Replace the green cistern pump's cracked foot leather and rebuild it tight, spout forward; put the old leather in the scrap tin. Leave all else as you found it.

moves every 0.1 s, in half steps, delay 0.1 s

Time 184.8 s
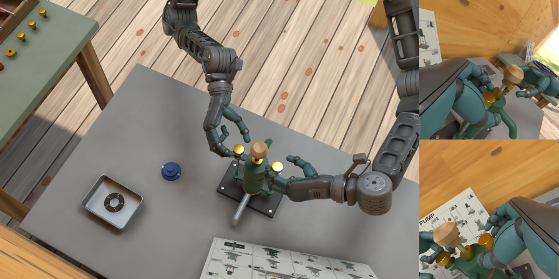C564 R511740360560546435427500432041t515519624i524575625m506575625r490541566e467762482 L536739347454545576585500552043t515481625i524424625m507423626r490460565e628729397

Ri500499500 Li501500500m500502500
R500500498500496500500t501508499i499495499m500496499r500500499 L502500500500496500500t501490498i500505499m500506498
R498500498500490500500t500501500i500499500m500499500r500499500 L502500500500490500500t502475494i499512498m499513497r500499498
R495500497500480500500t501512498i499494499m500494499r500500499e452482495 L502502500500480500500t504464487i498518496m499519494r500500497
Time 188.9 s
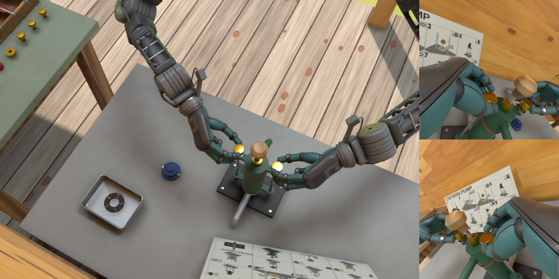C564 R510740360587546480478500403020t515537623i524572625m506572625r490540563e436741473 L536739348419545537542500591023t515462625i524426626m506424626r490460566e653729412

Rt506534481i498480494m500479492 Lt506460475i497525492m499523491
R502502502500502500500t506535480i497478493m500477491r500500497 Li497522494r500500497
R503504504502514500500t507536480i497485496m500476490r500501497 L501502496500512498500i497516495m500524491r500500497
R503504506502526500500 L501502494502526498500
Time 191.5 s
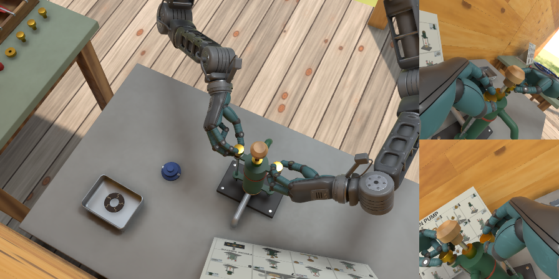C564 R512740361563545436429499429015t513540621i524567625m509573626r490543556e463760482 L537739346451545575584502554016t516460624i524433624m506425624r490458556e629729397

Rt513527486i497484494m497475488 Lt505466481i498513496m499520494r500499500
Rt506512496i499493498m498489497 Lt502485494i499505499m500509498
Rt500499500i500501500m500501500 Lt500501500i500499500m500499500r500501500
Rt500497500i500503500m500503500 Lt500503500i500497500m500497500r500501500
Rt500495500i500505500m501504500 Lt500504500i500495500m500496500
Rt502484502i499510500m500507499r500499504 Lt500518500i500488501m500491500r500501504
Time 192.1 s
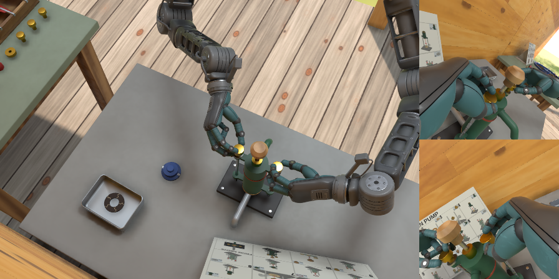C564 R512740361562545436429499430021t512537621i525569625m509577626r490543556e463760482 L537739346452545575584501553022t515464624i525432624m506422625r490458556e629729397

Rt502481502i499511500m498505499r500498506 Lt500518500i499486501m500491500r500501505
Rt502486502i498509500m498500499r500498508 Lt500514500i498487501m500497501r500502506
Ri499501500m498494500 Li499497500m500504500r500501506
Ri500496500m499493500r500499504 Li500505500m500508500
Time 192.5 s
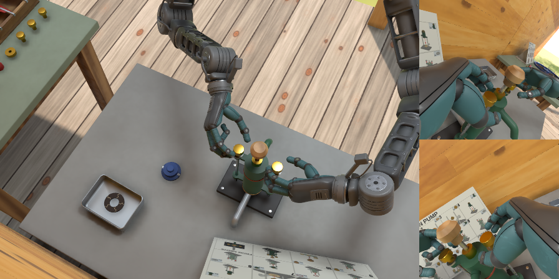C564 R512740361562545436429499430044t514520624i523580625m507579625r490541564e463760482 L537739346452545575585501553049t515480624i523417625m506417625r490460562e629729397

Ri501495500 Li501508500m500509500r500500503
Lr500500502
Ri500498500r500500501 Li500503500
Rt501495500i500504500m500503499 L502500500t500505500i500496500m500497500
R495498505500502500500t501484500i500514500m500516499 L505498495t500515500i500486500m500485500
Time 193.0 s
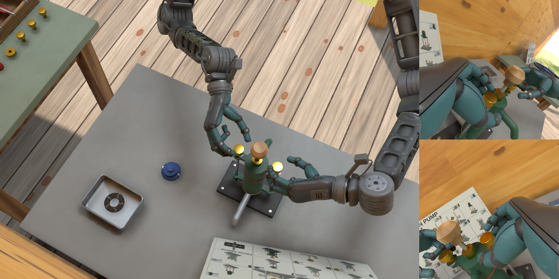C564 R512740361562545436429499430040t514520624i524575625m506575626r490540566e463760482 L537739346452545575585501553042t515481624i524425625m506424625r490460566e629729397

R486494511502506500500m500517499 L508492488502502498500m500483499
R472486526m500511500 L519482474502504498500m500490500
R463474540t500496500m500502500 L533472461m500498500
R454468560 L557466469m500502500
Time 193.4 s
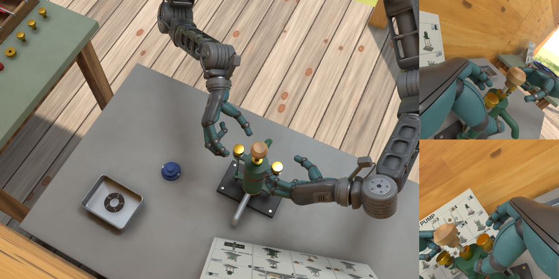C564 R508738364561546435427500432070t515505624i524588625m506591625r490540566e461760485 L540737342454545576585500552071t515495624i524411625m506408625r490460566e627726394

R455470576e452492558 L577468489
R460474579e453490562 L585472506m500501500
R467476571e460488558 L576476512
R475482552e472488546 L555482510
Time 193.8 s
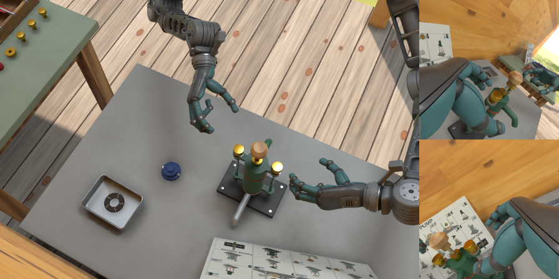C564 R499732379561546435427500432070t515504624i524589625m506590625r490540566e452759497 L555731340454545576585500552071t515496624i524411625m506410625r490460566e636723396

R484488534e481492530 L535488503
R491494516e491496516 L517496503
R497498505e495498505 L506498501
hold
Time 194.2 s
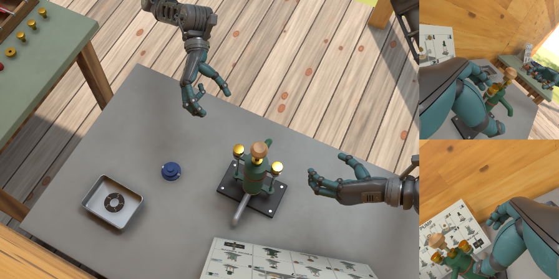C564 R496729386561546435427500432070t515504624i524589625m506590625r490540566e449757502 L561729342454545576585500552071t515496624i524411625m506410625r490460566e639722398

hold
L496502501500496500500t500495500i500504500m500504500
L492504501500490500500t500487500i500512500m500512500
L484508503500482500500m500512500
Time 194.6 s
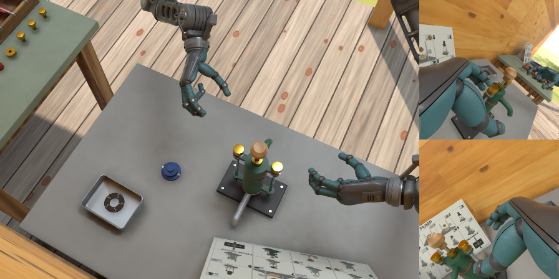C564 R496729385561546435427500432070t515504624i524589625m506590625r490540566e449757502 L561729341452545575584500553067t515494624i524413625m506412625r490460566e640723399

L474512503500474500500t500495500i499502500m500502500
L469514506500468500500t501482497i499508499m500508498r500499498
L467514506500464500500t500497500i500503500m500503500r500499500
L465516507500464500500t501482497i499512499m500512498r500500498
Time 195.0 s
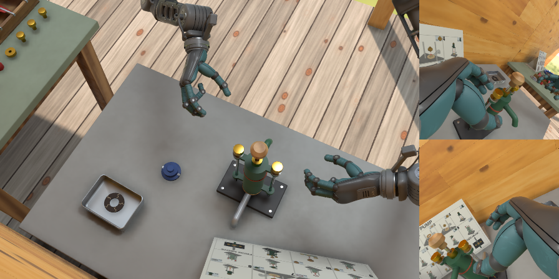C564 R496729385561546435427500432070t515504624i524589625m506590625r490540566e449757502 L555731342439546565573500569041t516478623i523423625m506423625r490460565e647726405

L463516507500464500500t499507501i500499500m500499501r500500501e537504532
L463514507498464500500e536498528
L465514507498464500500t499506502i501499501m500498501e531496525
L469514508500470502500m500502500e522496518
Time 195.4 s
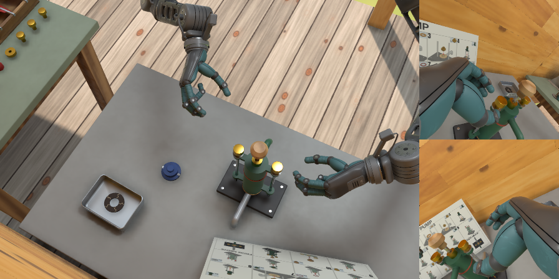C564 R496729385561546435427500432070t515504624i524589625m506590625r490540566e449758501 L547734343425546547553500585041t515480624i523425625m506425625r490459566e653726410

L471514510500480502500
L470514512500490500500t500499500
L466516513500496500500
L468516512
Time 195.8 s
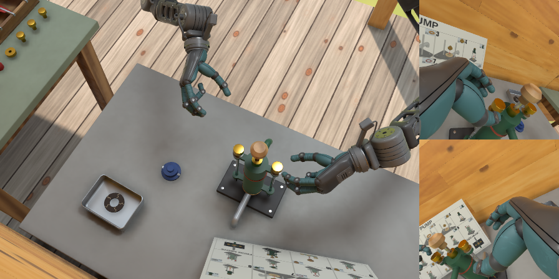C564 R496729385561546435427500432070t515504624i524589625m506590625r490540566e449757502 L540737344419546537541500591036t515479625i524428626m506427625r490459566e654727411

L474514511
L487508507
hold
L500500500
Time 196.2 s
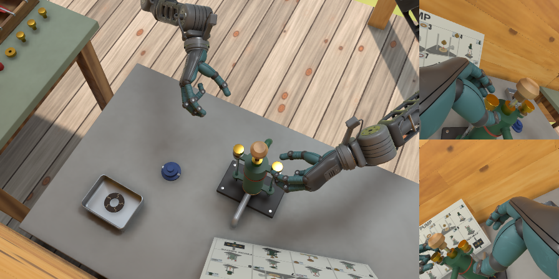C564 R496729385561546435427500432070t515504624i524589625m506590625r490540566e449757502 L536739346419545537541500591036t515479625i524428626m506427625r490459566e652728411

hold
hold
L501500504
L501500506
L503500506
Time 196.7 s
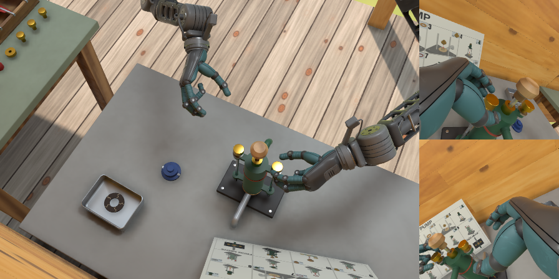C564 R496729385561546435427500432070t515504624i524589625m506590625r490540566e449757502 L536739347419545537541500591036t515479625i524428626m506427625r490459566e653728411

L503502506
Li500500499
Lm500502500
Lt500495500i499502499m500501500
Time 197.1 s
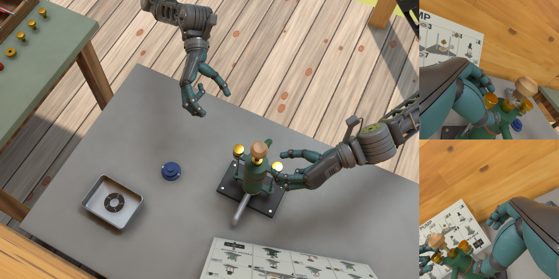C564 R496729385561546435427500432070t515504624i524589625m506590625r490540566e449757502 L536739347419545537541500591038t515479625i524426625m506425626r490459566e653728412

Li499500500
Lt500495500m500501500
Lt500495500
Lt500495500
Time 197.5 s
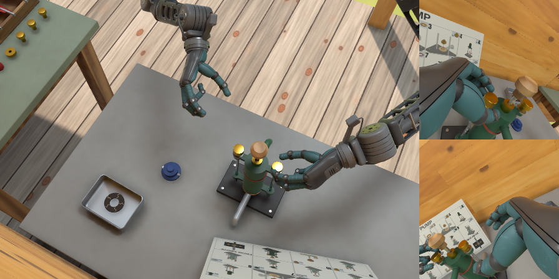C564 R496729385561546435427500432070t515504624i524589625m506590625r490540566e449757502 L536739347419545537541500591033t515473625i524426625m506425626r490459566e653728412

hold
Lt500496500
Lt500496500
Lt500496500
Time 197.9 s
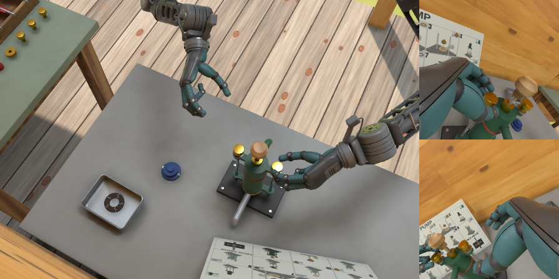C564 R496729385561546435427500432070t515504624i524589625m506590625r490540566e449757502 L536740347419545537541500591028t515468625i524426625m506425626r490459566e653728412

Lt500496500
L500500502t500496500
Lt500496500
Lt500496500
Lt501486494i499508498m500509497r500500499
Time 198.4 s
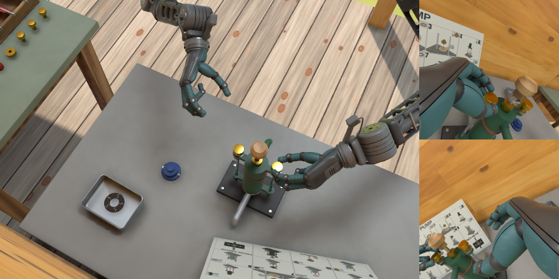C564 R496729385561546435427500432070t515504624i524589625m506590625r490540566e449757502 L536739347419545537541500591024t515463625i524425625m506425626r490459566e653728412

Lt503471485i498517496m499517494r500500497
Lt506460476i498523494m499524491
L500502500500502500500t506462477i498522494r500500497
L501502496500512500500t506462477i498514496m500524491r500500497
L501502494502526500500
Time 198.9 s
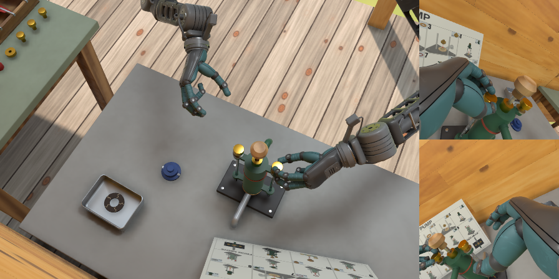C564 R496729385561546435427500432070t515504624i524589625m506590625r490540566e449757502 L536739348419545537542501591017t515461623i524433624m506426625r490459562e652729411

L499502494502532498500m499524491r500500497
L497502494502534498500
L497502496502536500500i497515495r500499497
L495502497502536500500
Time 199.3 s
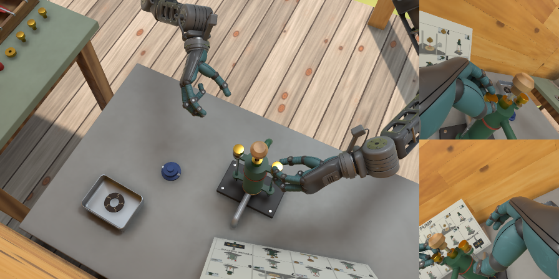C564 R496729385561546435427500432070t515504624i524589625m506590625r490540566e449757502 L537739347429546554561500579016t516461624i524432624m505427624r490459559e644731406

L496502499502536500500
L494504499502536498500m500521492r500499498
L492504501502536498500
L493504503502534500500
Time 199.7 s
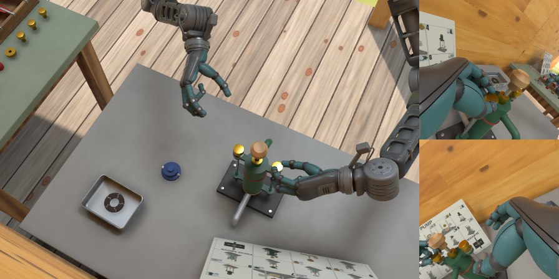C564 R496729385561546435427500432070t515504624i524589625m506590625r490540566e449757502 L537739345444546569578500563016t516460623i524431625m505427624r490458557e633730399

L493504505502524500500
Lt505464478i498518494m501522492r500499500
hold
hold
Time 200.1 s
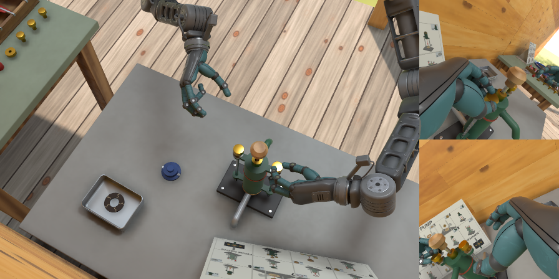C564 R496729385561546435427500432070t515504624i524589625m506590625r490540566e449757502 L537739345452546575585501553015t515459623i524431625m505427625r490457556e629728397

L498502502500500500500
hold
hold
hold
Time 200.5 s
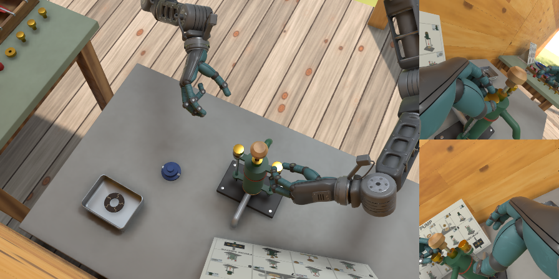C564 R496729385561546435427500432070t515504624i524589625m506590625r490540566e449757502 L537739345452546575584501554015t516459623i524431625m505427625r490457556e629728397

L500500500500500500500t504466480i497519494
hold
hold
hold
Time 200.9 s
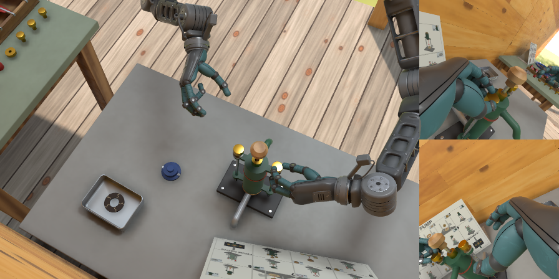C564 R496729385561546435427500432070t515504624i524589625m506590625r490540566e449757502 L538739345451546574584501554015t515458622i524431625m505427625r490457556e629728397

Lt504468481i497518494m500522492
Lt502483493i498509498m500511497
Lt500501500i500499500m500499500
Lt500503500i500497500m500498500
Lt500504500i500495500m500495500
Lt500518501i500490500m500490500r500501503
Lt500519501i499489500m501491500r500502506
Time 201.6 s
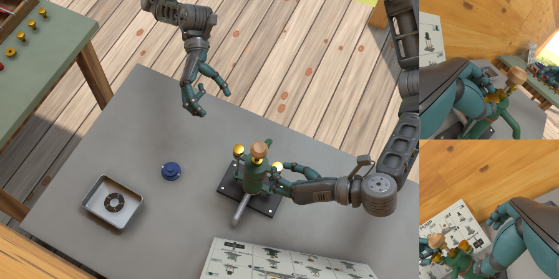C564 R496729385561546435427500432070t515504624i524589625m506590625r490540566e449757502 L538739345452546574584501554022t515462623i524428625m505424625r490457556e629728397

Li499490500m501498500r500503507
Li500499500m501505500r500502506
Li500506500m500509500r500501504
Li500508500r500500503
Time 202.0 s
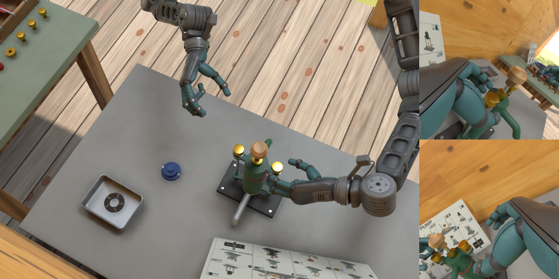C564 R496729385561546435427500432070t515504624i524589625m506590625r490540566e449757502 L538739345452546575584501554046t515480624i524418625m506421625r490460564e629728397

hold
hold
Lt500503500i500498500m500498500
L502496498502502500500t500515501i500485500m501484500
L505492493502504500500i500483500m501483500
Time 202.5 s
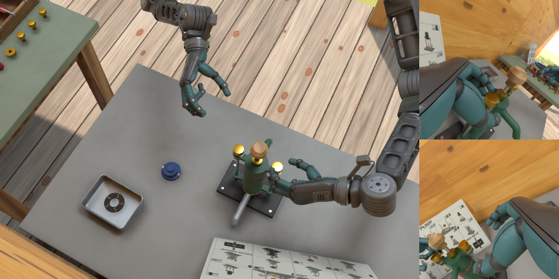C564 R496729385561546435427500432070t515504624i524589625m506590625r490540566e449757502 L538739345452546575584501554043t515482624i524424625m506424625r490460566e628728396

L518480478502504500500i500489500m500488500
L536472465i500498500m500497500
L562466472
L582468491m500501500
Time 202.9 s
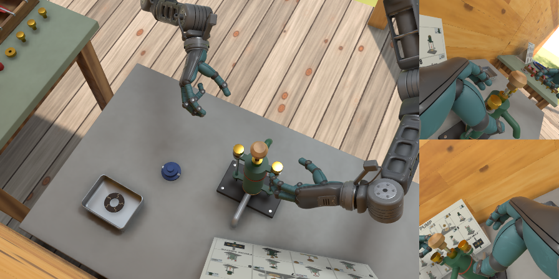C564 R496729385561546435427500432070t515504624i524589625m506590625r490540566e449757502 L543735340453545576585500552071t515495625i524410625m506410625r490460566e628724394

L585474506
L573478511
L551484511
L532488506
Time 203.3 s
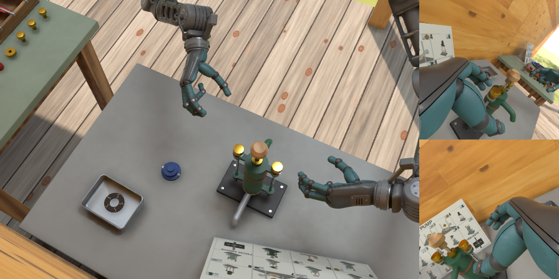C564 R496729386561546435427500432070t515504624i524589625m506590625r490540566e449757502 L559729341453545576585500552070t515495625i524411626m506410625r490460566e638723397

hold
hold
L500500500
hold
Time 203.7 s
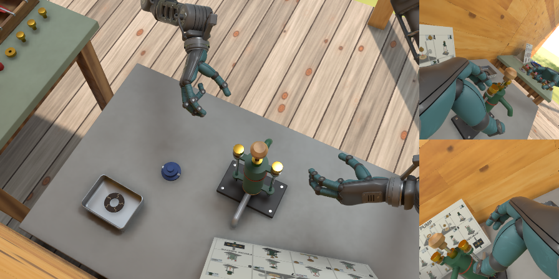C564 R496729385561546435427500432070t515504624i524589625m506590625r490540566e449757502 L561728341453545576585500552070t515495625i524411626m506410625r490460566e639722398

hold
hold
hold
hold
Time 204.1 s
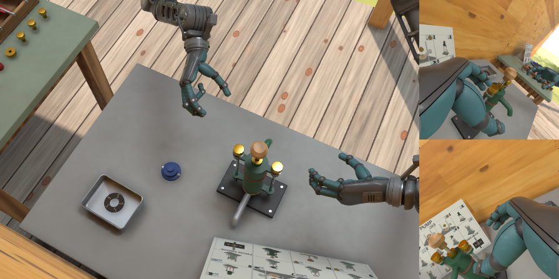C564 R496729385561546435427500432070t515504624i524589625m506590625r490540566e449757502 L562728341454545576585500552070t515495625i524411626m506410625r490460566e639722398

hold
hold
hold
hold
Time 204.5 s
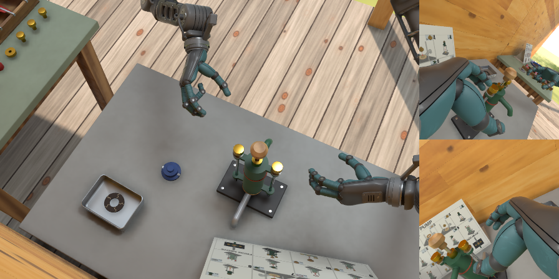C564 R496729385561546435427500432070t515504624i524589625m506590625r490540566e449757502 L562728341454545576585500552070t515495625i524411626m506410625r490460566e639722398

done
